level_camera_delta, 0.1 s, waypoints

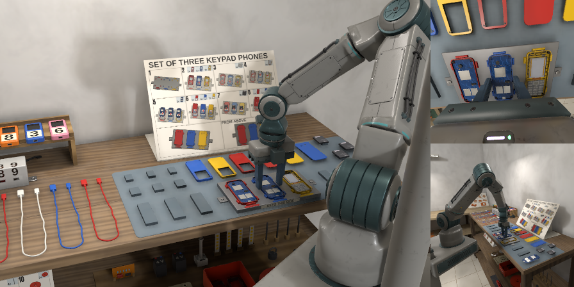R 154 685 1158, 0 100 0, 94 -1 35, 49. Base. Camera 716, 1 44 90, 100 -2 0

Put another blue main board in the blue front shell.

R500500500500500500500 B500500499
